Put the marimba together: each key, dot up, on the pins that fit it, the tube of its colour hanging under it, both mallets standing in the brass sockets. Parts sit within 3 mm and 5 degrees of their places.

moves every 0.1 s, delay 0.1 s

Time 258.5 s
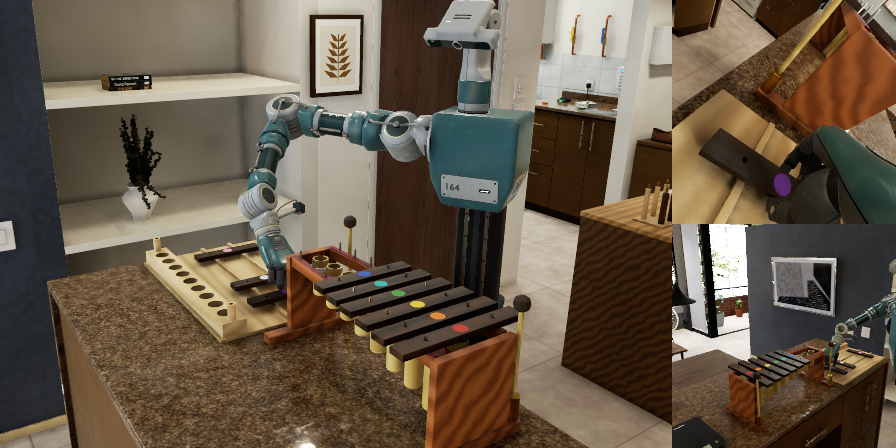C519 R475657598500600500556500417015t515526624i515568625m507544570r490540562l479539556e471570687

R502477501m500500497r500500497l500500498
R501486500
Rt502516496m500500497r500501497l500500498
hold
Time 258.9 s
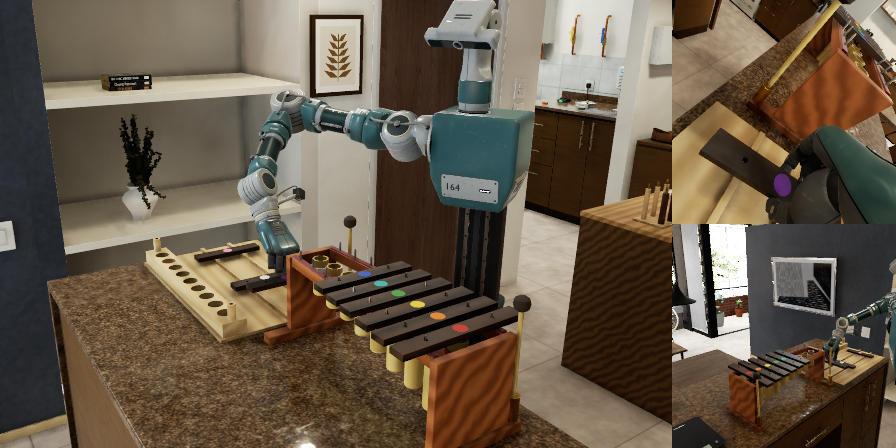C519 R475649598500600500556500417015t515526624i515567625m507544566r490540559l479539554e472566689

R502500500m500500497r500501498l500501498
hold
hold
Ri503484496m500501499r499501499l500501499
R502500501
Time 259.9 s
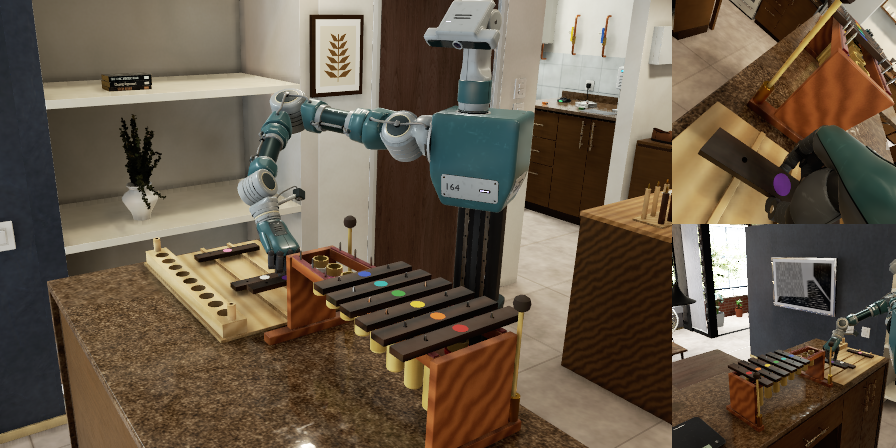C519 R475649598500600500556500417015t516526624i516567625m507545562r490542556l478541551e472566689

R501480497
R501464494
R501450491500501500500e504498505
R500440489
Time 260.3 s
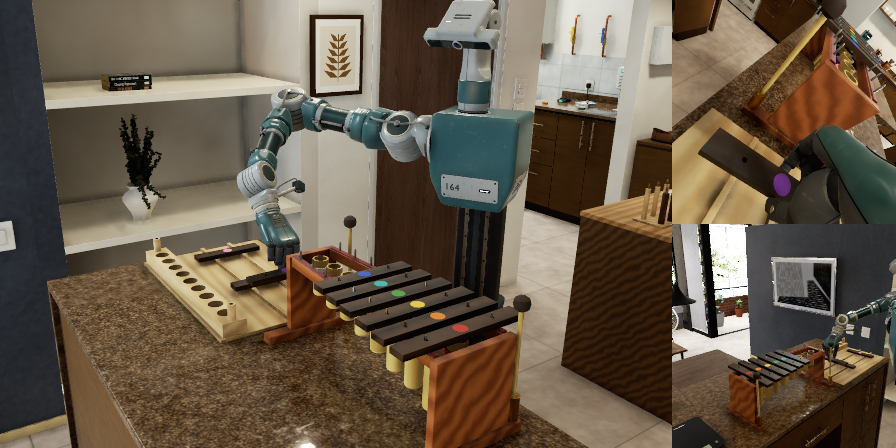C519 R475642597500600500556500417015t516526624i516567625m507545562r490542556l478541551e473565690

R499435488
R500434487499500500500
R501433486
R508441479
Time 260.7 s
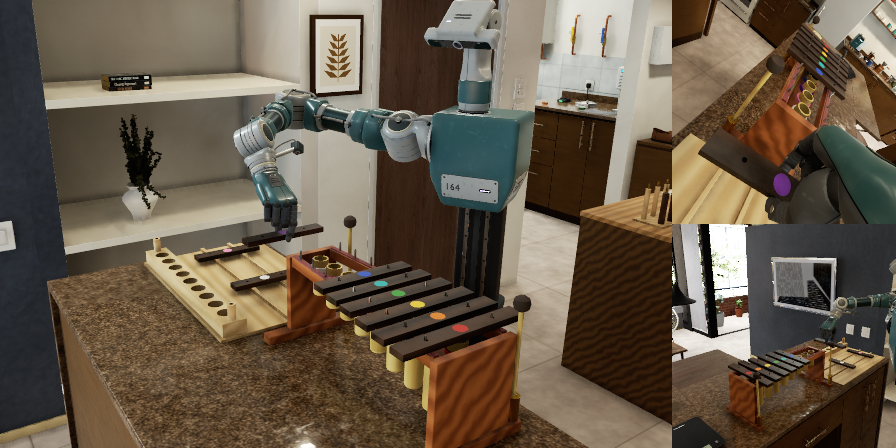C519 R474617592500600499555499417015t516526624i516567625m507545562r490542556l478541551e473566691

R519455466
R530474454
R537491446e478535434
R541502445e486527432
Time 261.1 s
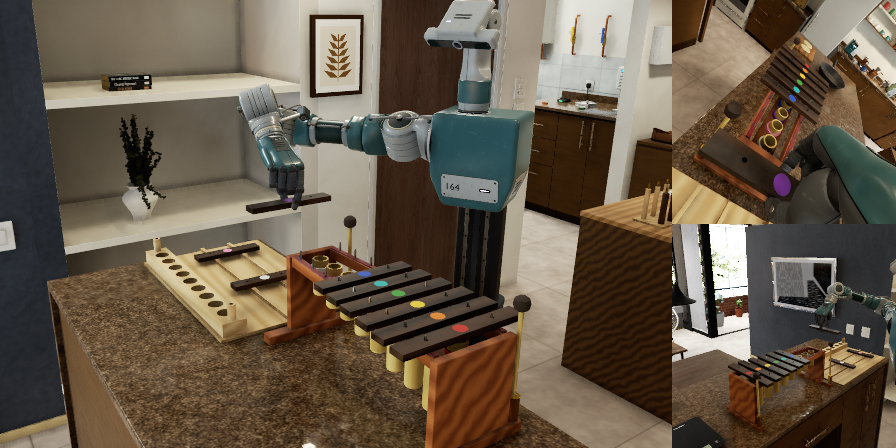C519 R480598580500600499555499417015t516526624i516567625m507545562r490542556l478541551e465578674

R543505446e492522434
R543506447e498518436
R542506447
R538510451
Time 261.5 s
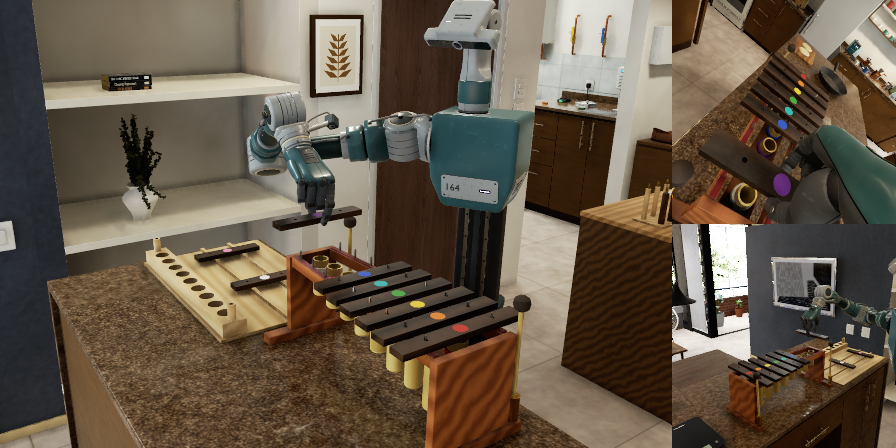C519 R497599557500600499555499417015t516526624i516567625m507545562r490542556l478541551e461588645

R532517460
R522522474
R511523488
R503519498
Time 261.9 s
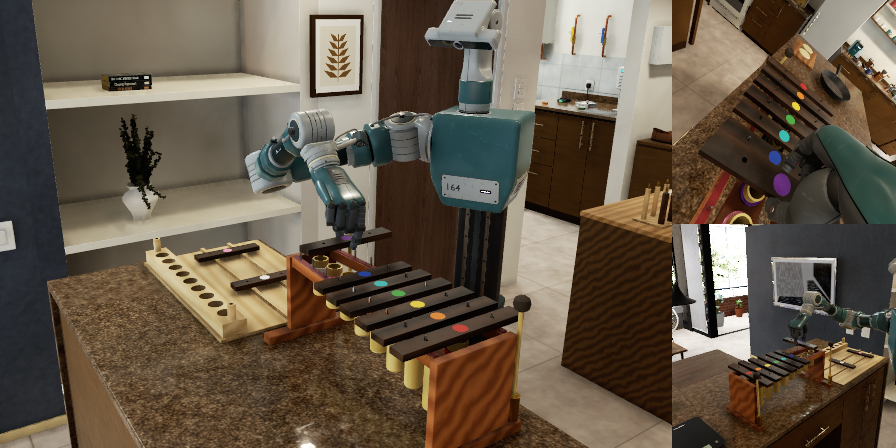C519 R510605540500600499555500417015t516526624i516567625m507545562r490542556l478541551e464593626

hold
R502502501
hold
hold
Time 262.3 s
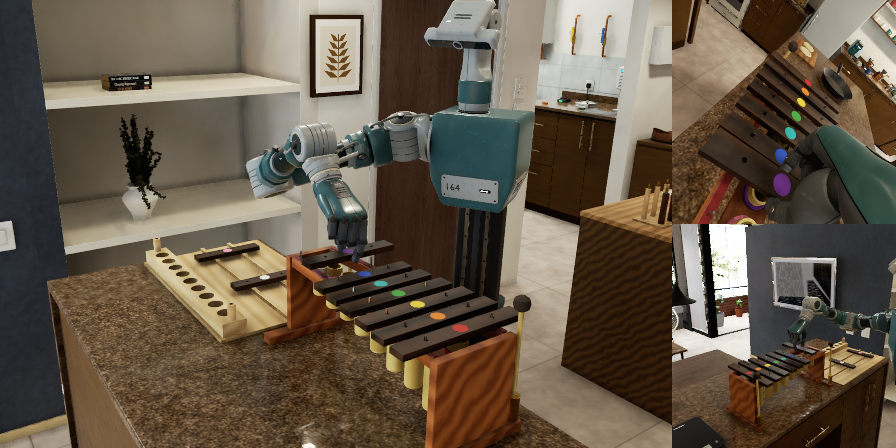C519 R510610539500600499555499417015t516526624i516567625m507545562r490542556l478541551e464595627

hold
R501502501
R500504500499500500500
R500505500
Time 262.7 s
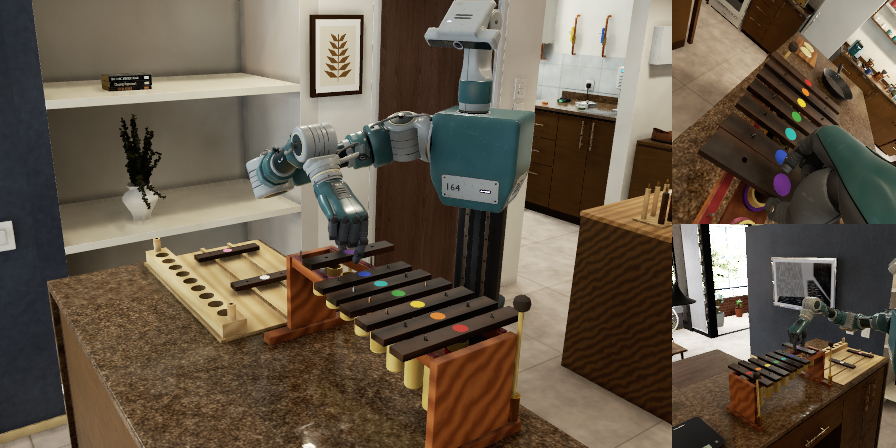C519 R510611539500600499555499417015t516526624i516567625m507545562r490542556l478541551e464595627

R501504500
R502505501
R502505501
R502503501
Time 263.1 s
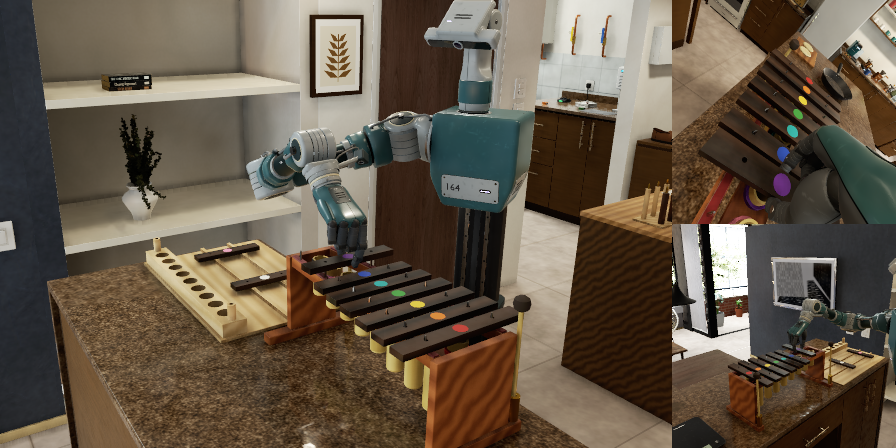C519 R510613539500600498555498417015t516526624i516567625m507545562r490542556l478541551e464596628

hold
hold
R502505500
R502510500501501500500t502512497i501488497r500501500l500501500
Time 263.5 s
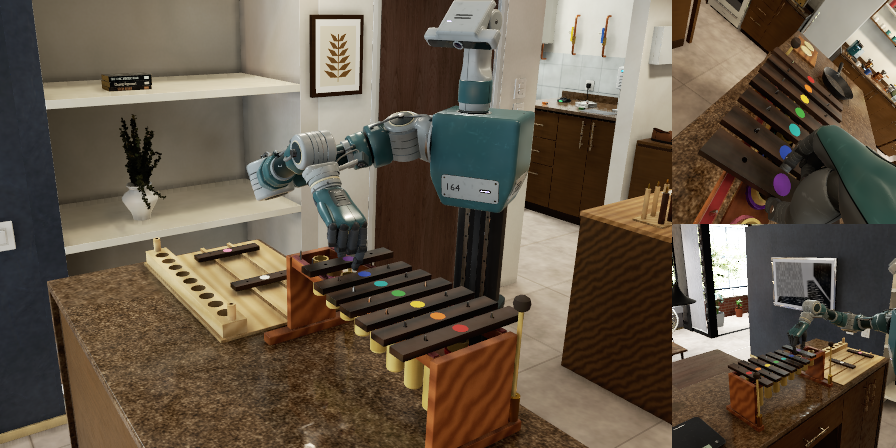C519 R510614539500600498555498417015t516526624i516567625m507545562r490542556l478541551e465597628

R502509501t500504499i500496499
Rt500499500i500501500r500499500l500499500
Rt500499500r500499500l500499500
Rt500498500i501502500
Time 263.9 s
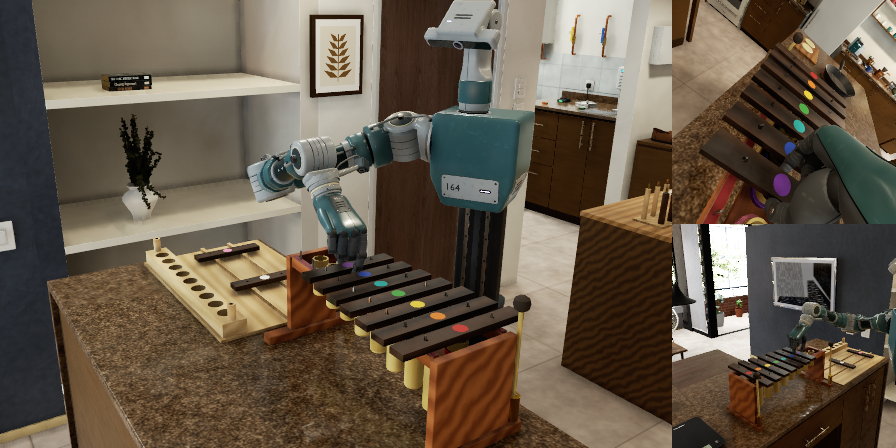C519 R510617539500600499555499416018t516524624i515569625m507545562r490542556l478541551e465598629

Rt500498500i500502500
Rt500498500i500502500
Ri500502500
Ri500502500
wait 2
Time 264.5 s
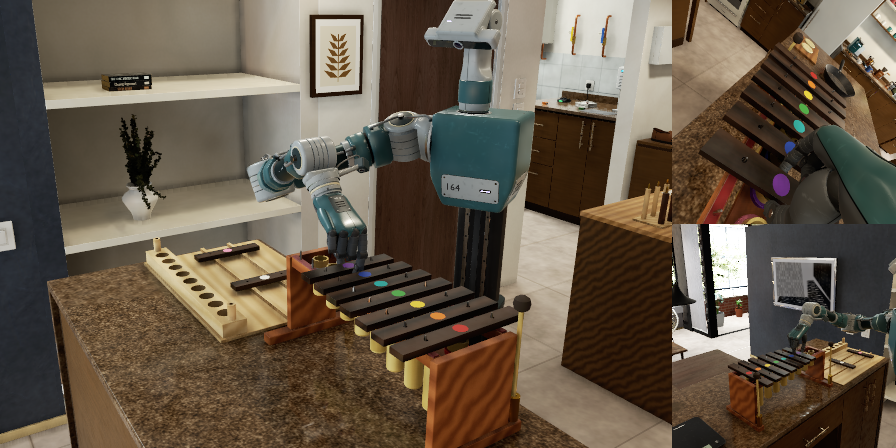C519 R510617539500600499555499416021t516522624i516571625m507545562r490541556l478541551e465598629

R502488500
R501476502
R495468511501500500500m500499503r500499502l501500501
R488470524t500498500i500501500m500499506r500499503l501499503
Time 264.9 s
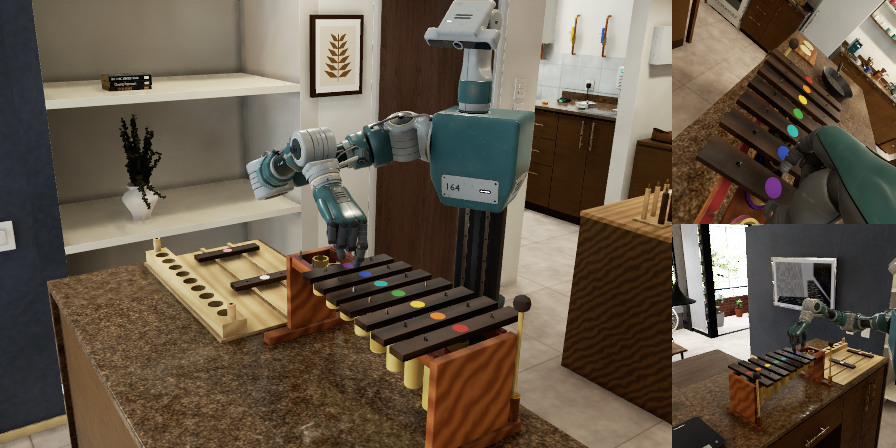C519 R510612539500600499555499416022t516522624i516572625m507545562r490541556l478541551e465596627

R478480540r500499507
R471492552i499501500m499500506l501499506
R468499557m499500506e496485570
R468500556r500500502e502478573
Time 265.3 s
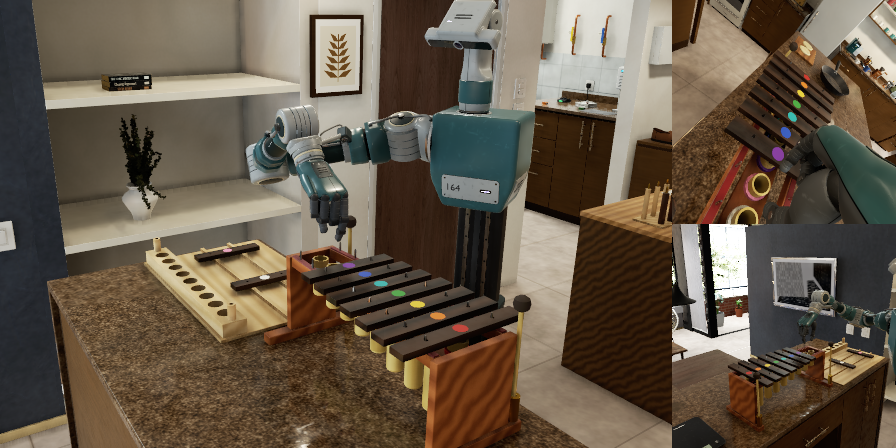C519 R499604556500600499554499416023t516520624i515573625m506544570r490540563l479539556e461591642

R469500555t499500500r500500502l500500502
R469501554r500500502
R469504555m500500501
R468507555e530451563
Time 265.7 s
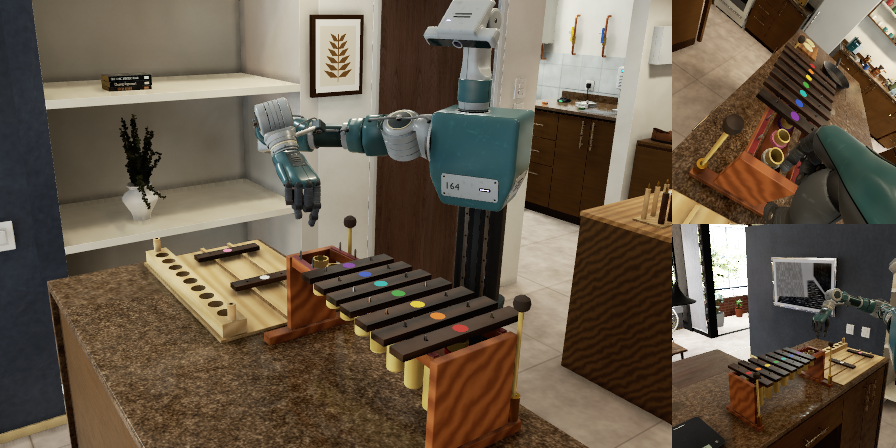C519 R485605579500600499555499416024t515520624i515574625m506543573r490540565l478539559e464579673

R468512554
R468516552
R468520551
R468522551
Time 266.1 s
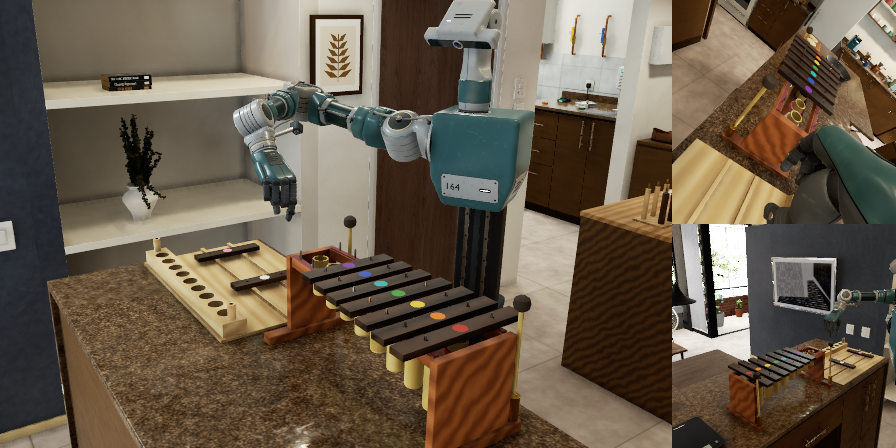C519 R472610601501600499554499416023t515520624i515574625m506543574r490540566l478539559e478561696

R468523551501499501500
R469523551
R469524551
R469524550
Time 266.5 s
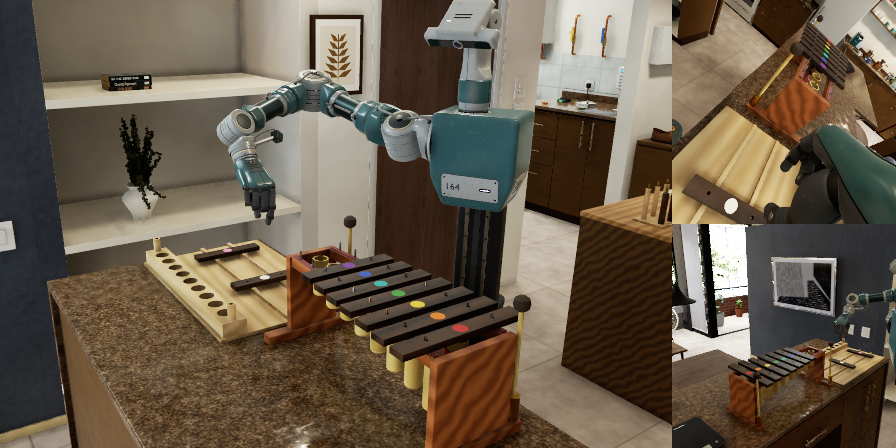C519 R458620622500600500555500416023t515520624i515574625m506543574r490540566l478539559e487555705

R469523550
R469523550
R469523550
R469524550
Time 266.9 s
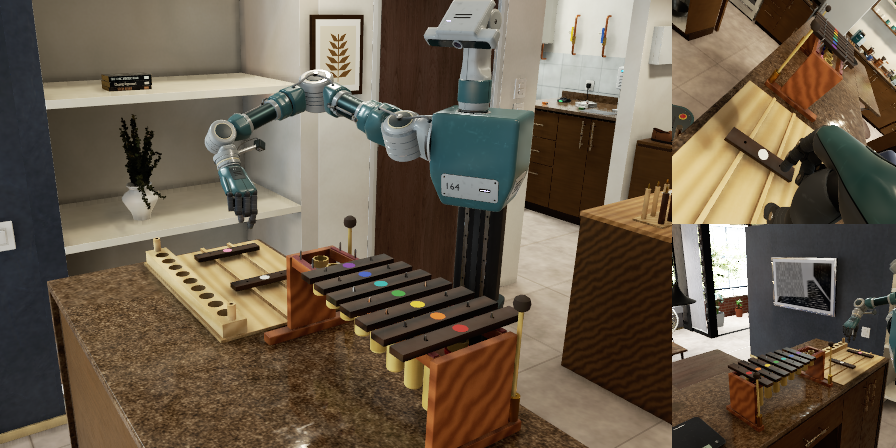C519 R446628640500600500555499416023t515520624i515574625m506543574r490540566l478539559e490555708

R469524548500499500500
R471525545
R478529535501500500500
R486533523
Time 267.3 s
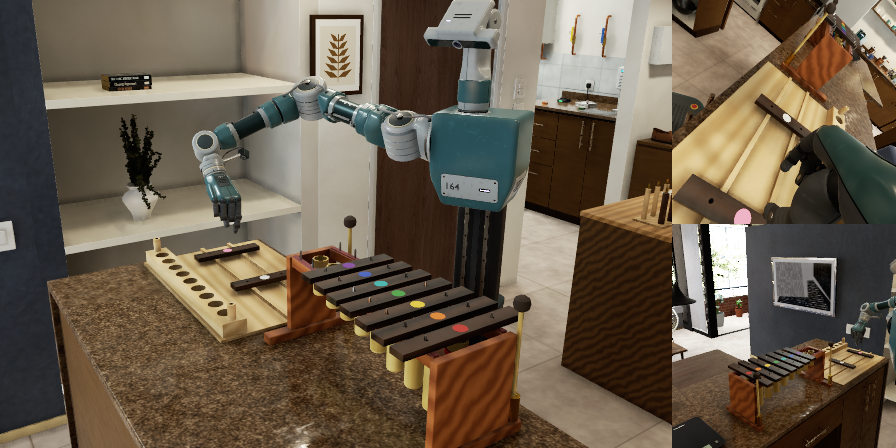C519 R433639661501600499555499417023t515520624i515574625m506543574r490540566l478539559e487560706

R495530510
R499524502
R501513499
hold
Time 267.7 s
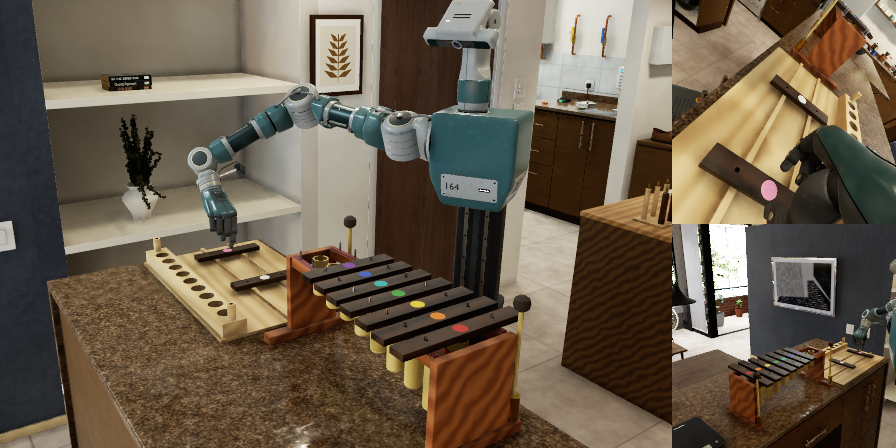C519 R429652667501600500555499417023t515520624i515574625m506543574r490540566l478539559e482565702

hold
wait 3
R501499498
hold
hold
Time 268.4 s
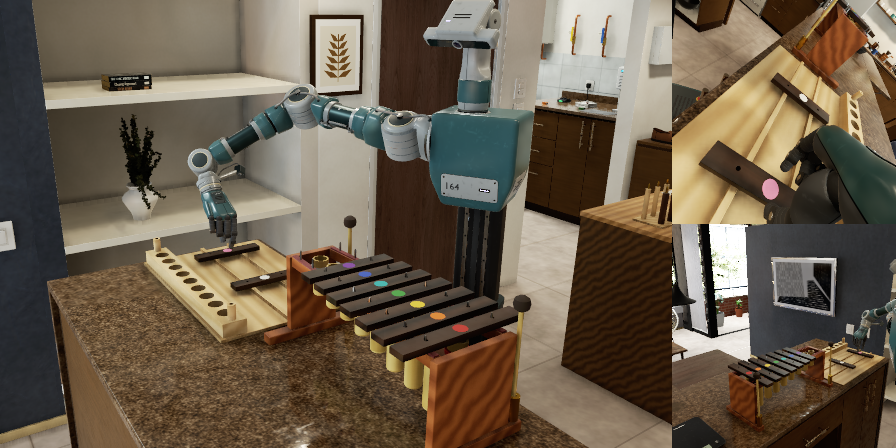C519 R429652667501600500555500417023t515520624i515574625m506543574r490540566l478539559e482565702

hold
R502507500500499500500
R502515500
R501518499
R501515499
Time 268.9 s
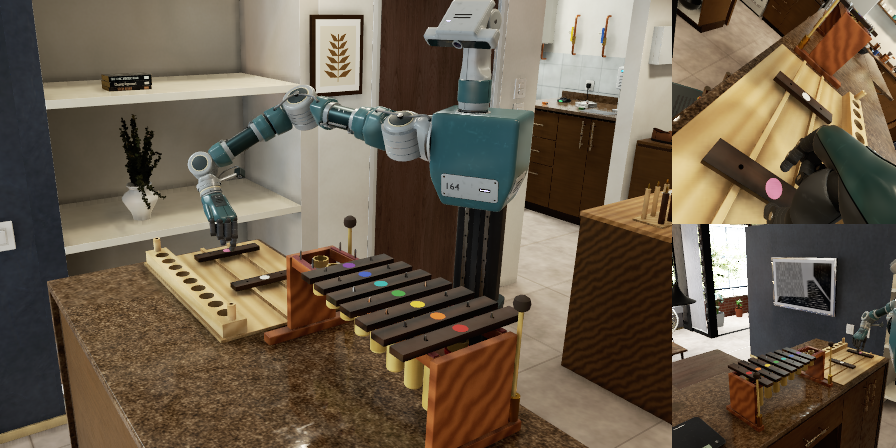C519 R429655667501600500556500417023t515520624i515574625m506543574r490540566l478539559e480566701

R501508499
hold
R502499500
Rt500503500i500497500
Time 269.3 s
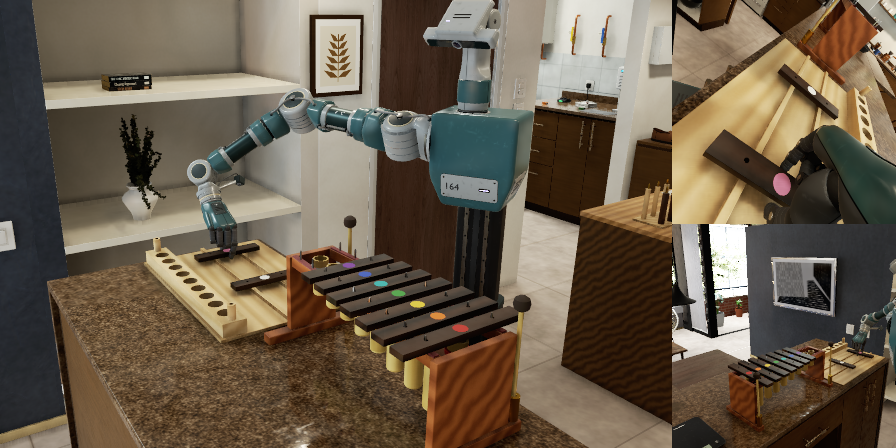C519 R429659666501600500556500417023t515520624i515574625m506543574r490540566l478539559e479568699

Rt500505500i500495500
Ri500495500
Rt500504500i500495500
Rt500504500i500495500
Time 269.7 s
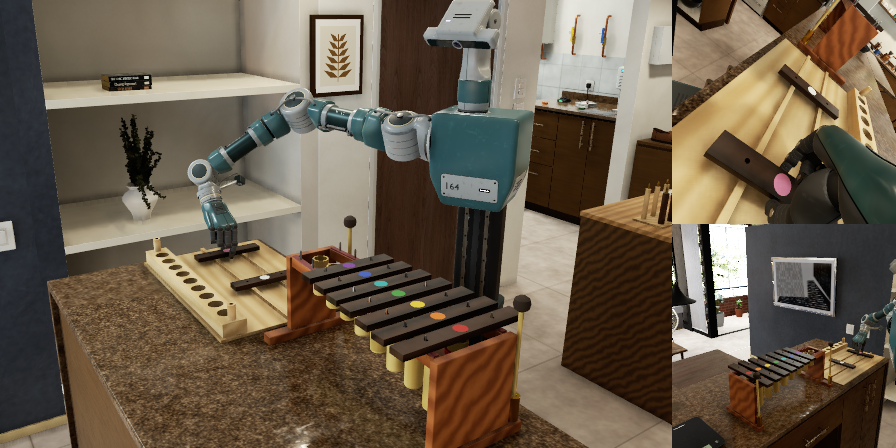C519 R429659667501600500556500417018t515524624i515570625m506543574r490540566l478539559e479568699

Rt500502499i500497499
Rt501508498i501491498m500500499r500500499l501500499
Rt501514496i502485496m500500497r500500497l501500497
R501498499t501517496i502483496
R502489499i502483495m500500497r500500497
R502479499t501517495m500500497r500500497l501500498
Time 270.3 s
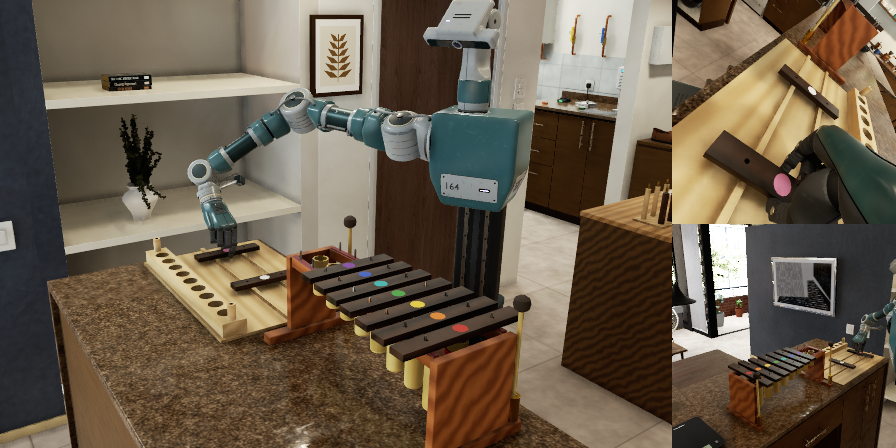C519 R429659667501600500556500417015t515526624i515567625m506543571r490540563l479539557e479568699

R502474500m500500497l501501498
R502477500t502517495m500500497r500500497l500500498
R502486500m500500497r500501497l500500498
R501494499
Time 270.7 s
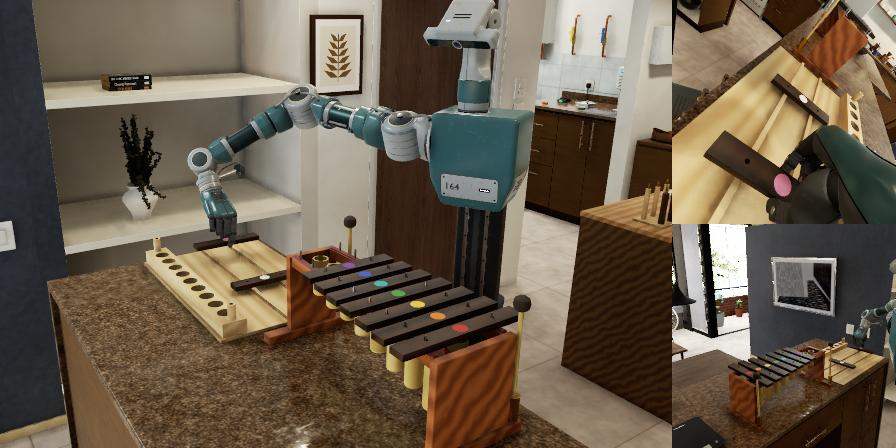C519 R429651667500600500556500417014t515526624i515567625m506543568r490540560l479540555e482565702

Rm500500497r500501498l500501498
hold
R503498498
R507493490t501517496m500501499r500501499l500501499
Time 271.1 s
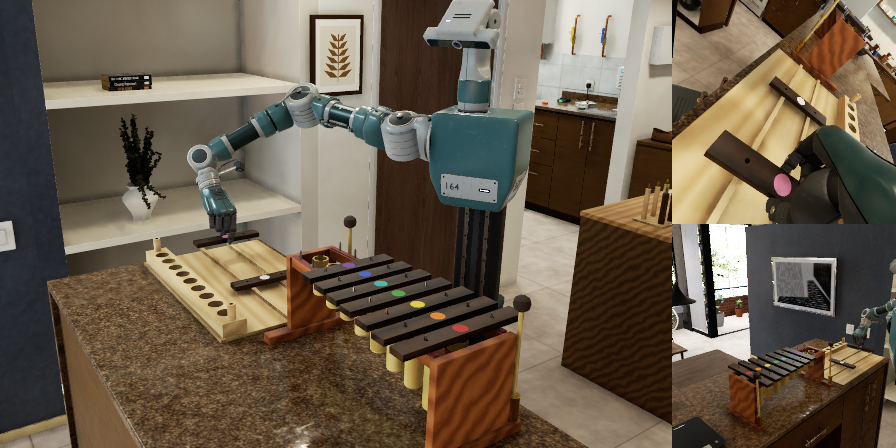C519 R429649667501600500556500417014t515526624i515567625m506543564r490541558l479540552e482564702

R512486480
R519477468
R525471458m500501499r499501499l500501499e508487505
R528467452
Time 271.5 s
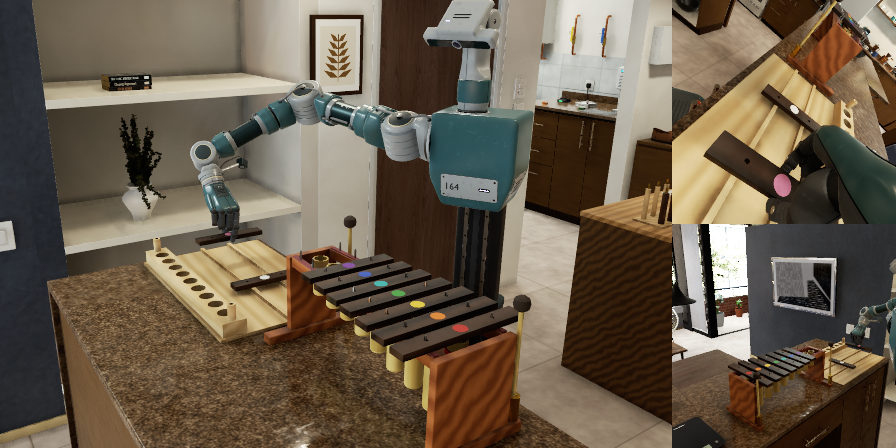C519 R432646661501600500556500417015t515526624i515567625m506544563r490542557l478541551e485562705

R529466450
R529465449
R529465449499500499500
R529465449
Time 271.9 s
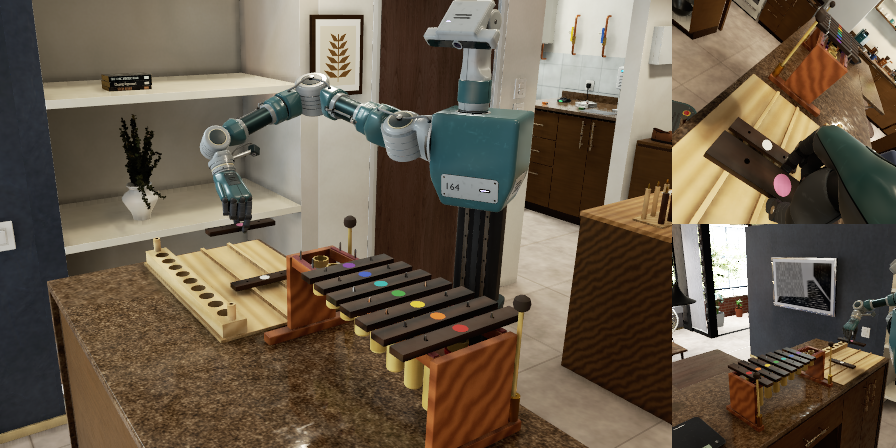C519 R444631639500600501556500417015t515526624i515567625m506545563r490542556l478542551e488557706

R530465449
R530465449
R530465449
R529465449499500499500
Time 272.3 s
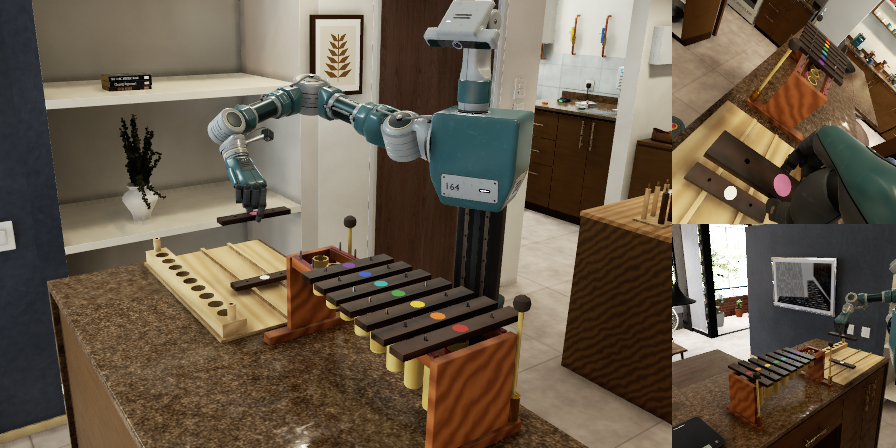C519 R456616618501600500556500417015t515526624i515567625m506545562r490542556l478542551e485557703

R530465449
R531467449
R532470449
R535477447
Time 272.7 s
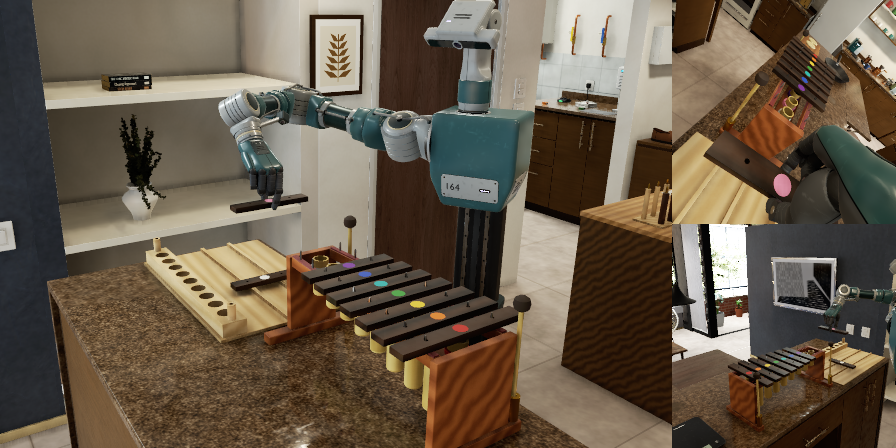C519 R466604600501600500556499417015t515526624i515567625m506545562r490542556l478542551e475565693

R538485446
R541493446
R542497446
R543498447e491520434
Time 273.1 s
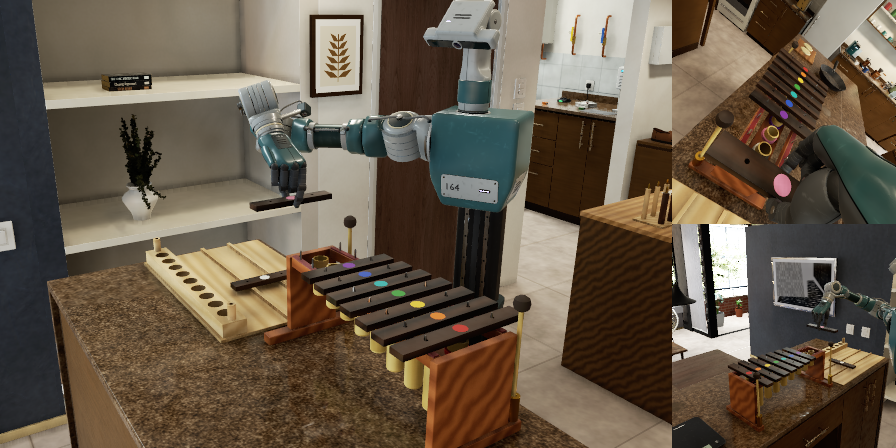C519 R482596576502600500556499417015t515526624i515567625m506545562r490542556l478542551e463581668

R542500448e496513439
R537507455
R530516465
R518523480
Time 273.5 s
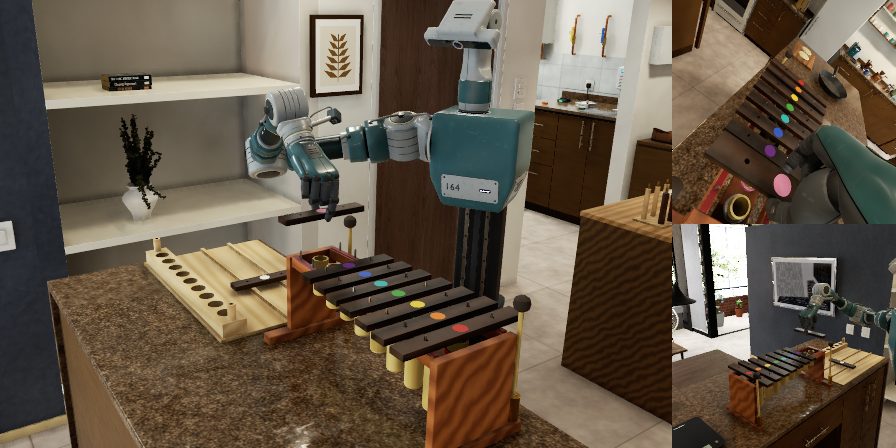C519 R498596554501600500556499417015t515526624i515567625m506545562r490542556l478542551e461588641

R508527493
R502526501
R501522502
R502513500
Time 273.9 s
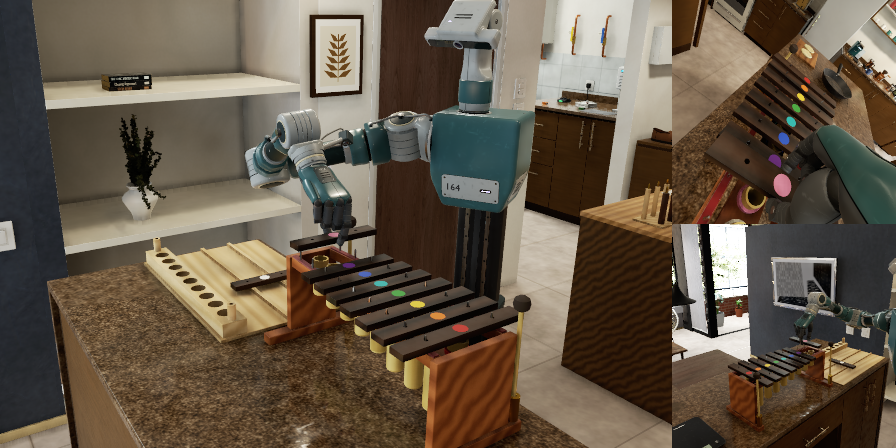C519 R503607549502600500556499417015t515526624i515567625m506545562r490542556l478542551e462592638

R502505499499500500500
hold
hold
hold
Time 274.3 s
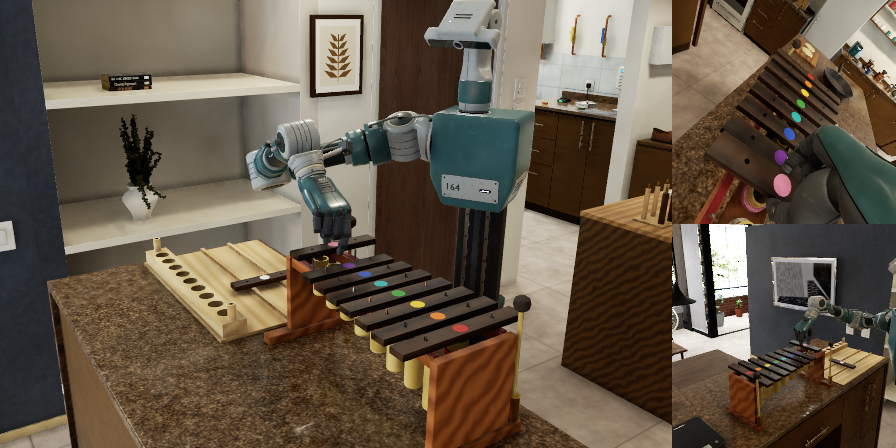C519 R503610549502600499556498417015t515526624i515567625m506545562r490542556l478542551e462594639

hold
R502499501
R502499502
hold
hold
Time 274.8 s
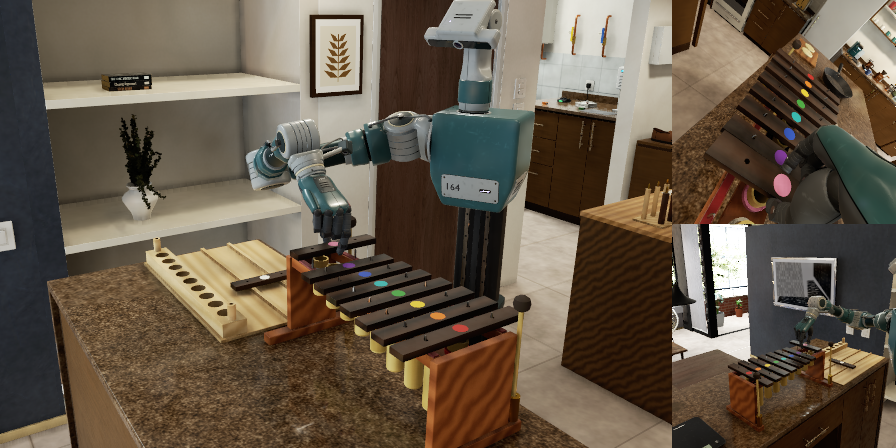C519 R503610549502600499556498417015t515526624i515567625m506545562r490542556l478542551e462594640

hold
R502502500501500500500
R503505500502500501500
R503506500
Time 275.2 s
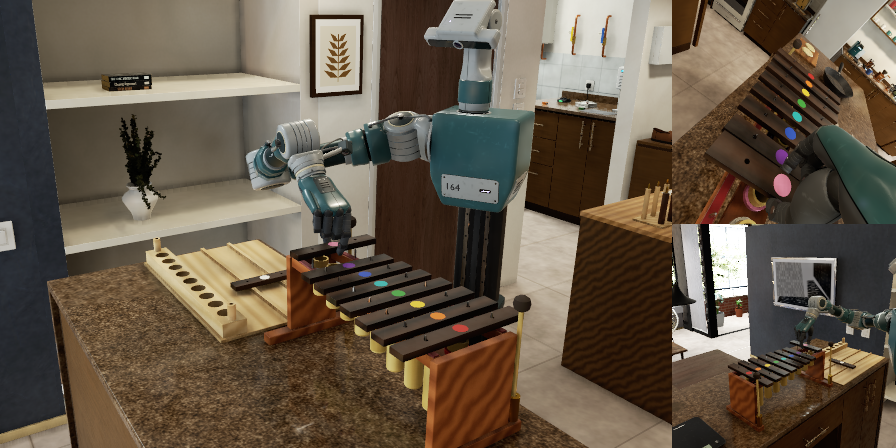C519 R503611549502600500556499417015t515526624i515567625m506545562r490542556l478542551e462594640

R503504500
R502504501
R501505501
hold
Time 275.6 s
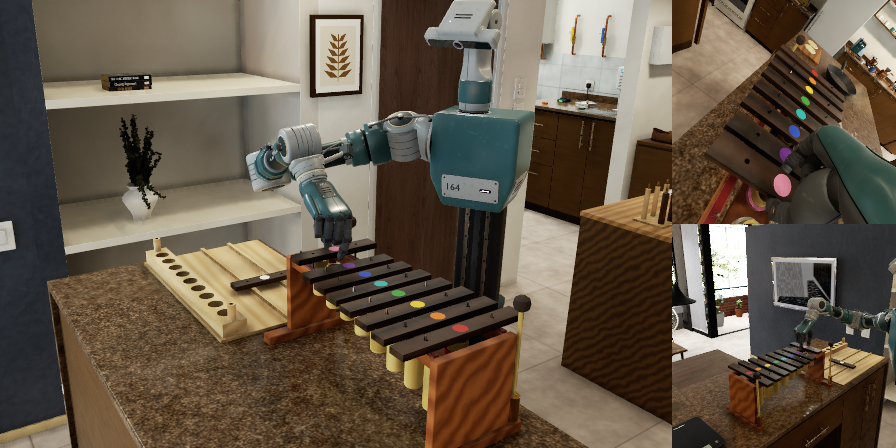C519 R503613549501600500556500417015t515526624i515567625m506545562r490542556l478542551e462594639

hold
hold
R503505500
R503510500t500513497i502488497
R502509501t500504499i501496499
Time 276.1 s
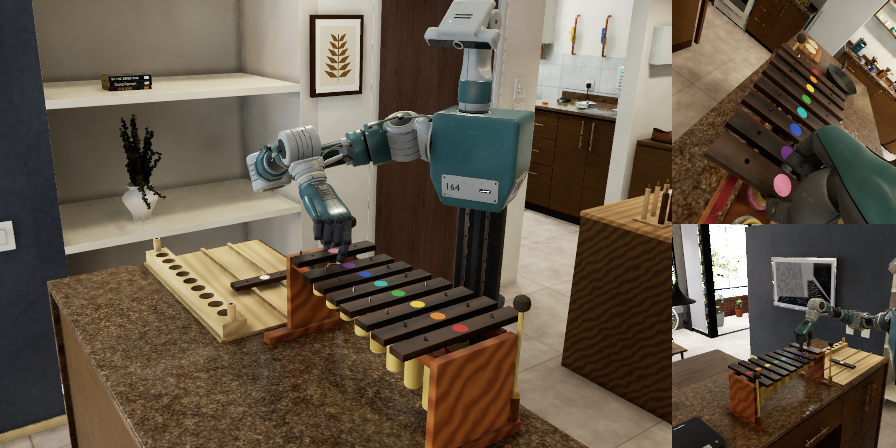C519 R503614549501600500556500417015t515526624i515567625m506545562r490542556l478542551e462595640

Rt500499500i500501500
Rt500499500i500501500
Rt501498500i500501500
Rt500498500i500502500
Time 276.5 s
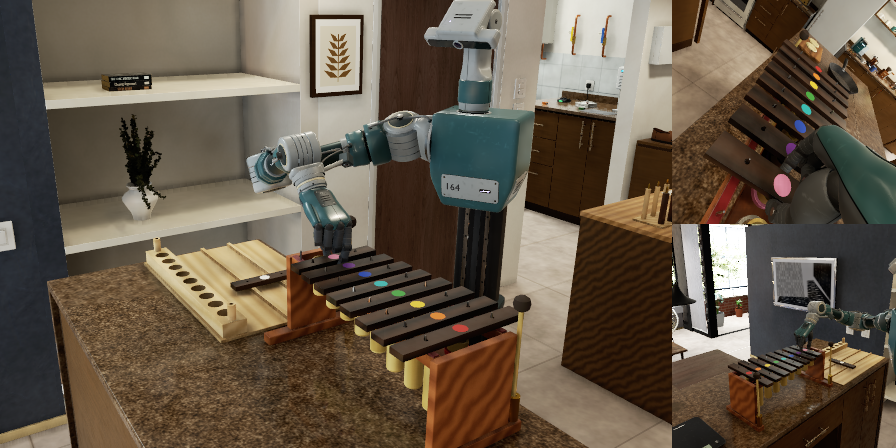C519 R503617549501600500556500417018t514524624i515569625m506545562r490542556l478542551e463596641

Rt500497500i500503500
Rt500498500
Ri500503500
hold
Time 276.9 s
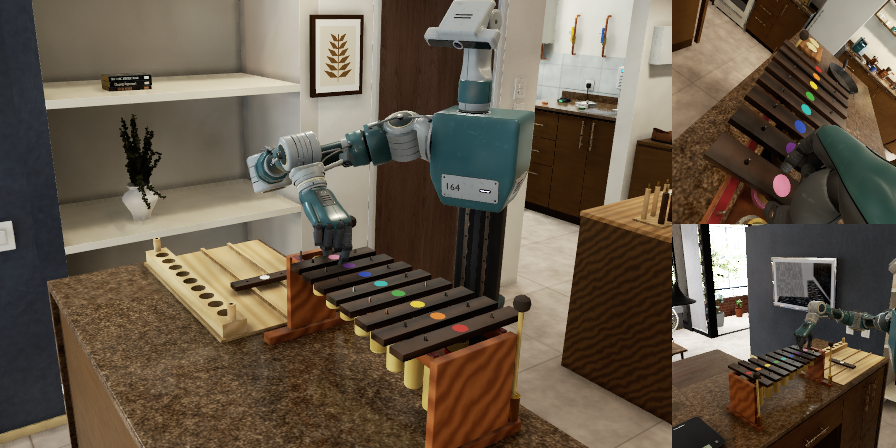C519 R503617549501600500556500417022t515521624i515571625m506545562r490542556l478542551e463596641

hold
hold
hold
Ri499503500
R503500499
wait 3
R502489499i500504501
R502477501i500505501
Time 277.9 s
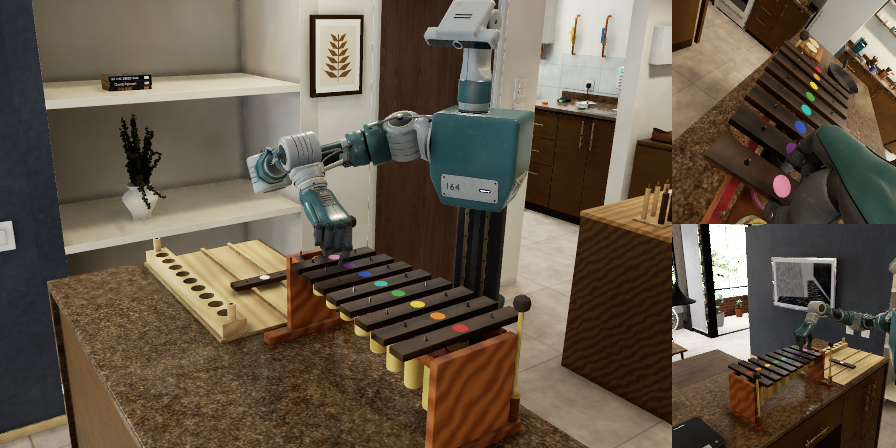C519 R503617549501600500556500417022t515521624i514570625m506545562r490542556l478542551e463596640

R497468510i500502500m500500501r500500501l500500501
R490469522500500501500t500499500m500499505r500500503l500498504
R481479537i500499500m500498507r500499503l500499503
R474492549m500498508r500498507l501499504
